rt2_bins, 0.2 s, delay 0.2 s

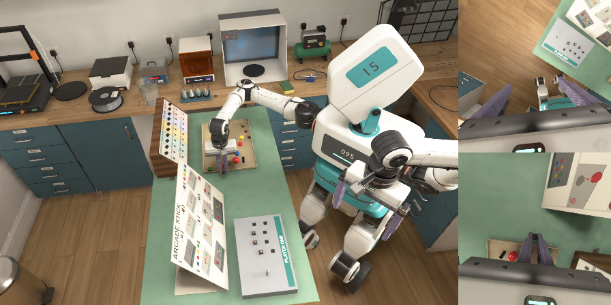R 359 -437 900, 0 -1 -100, 77 -64 1, 13. L 404 176 1224, 0 0 -100, 0 -100 0, 128. Base. Camera 924 288 1951, -45 -53 -72, -71 70 -7

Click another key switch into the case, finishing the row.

0 137 163 128 128 128 128 255 128 128 128 128 128 128 0 128 128 128
